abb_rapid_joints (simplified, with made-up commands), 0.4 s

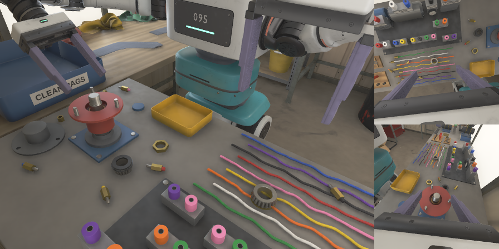R joints 95 50 -80 90 -48 77 -57, 472 -107 1031, -10 72 -68, 99 14 0, 94. L joints 143 60 -110 97 120 -113 39, 380 339 1119, 0 0 -100, 0 -100 0, 128. Torso joints 290. Base. Camera 740 432 1326, -62 -49 -62, -63 77 2
T_ROB_R: MoveAbsJ [94.6,50.2,-79.8,89.9,-47.8,77.4,-57.4], v10, fine, tool0;
T_ROB_R: g_MoveTo 94.1;
T_ROB_L: MoveAbsJ [143.4,59.6,-109.7,97.3,120.2,-113.2,39.4], v10, fine, tool0;
T_ROB_L: g_MoveTo 128.0;
Set_torso [290.0];
Set_base [0.0,0.0,0.0];

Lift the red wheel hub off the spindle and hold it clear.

T_ROB_R: MoveAbsJ [81.9,67.2,-75.9,99.1,-38.9,64.3,-64.5], v200, fine, tool0;
T_ROB_L: MoveAbsJ [143.4,59.6,-109.7,97.3,120.1,-113.2,39.5], v10, fine, tool0;
Set_base [-0.2,0.0,0.0];
